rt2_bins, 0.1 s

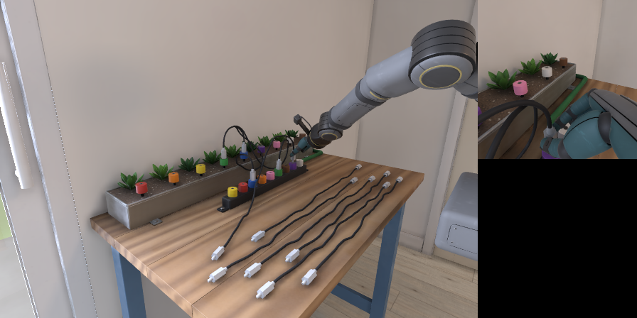R 615 -23 84, 69 13 -71, 17 -99 -1, 2, tips 14 30 104, 13 53 105, 5 38 52. Base. Camera 128 773 354, 65 -70 -30, -73 -68 -1

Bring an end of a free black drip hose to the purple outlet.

0 128 128 127 128 128 128 255 128 128 128 128 128 128 128 128 128 128 128 128
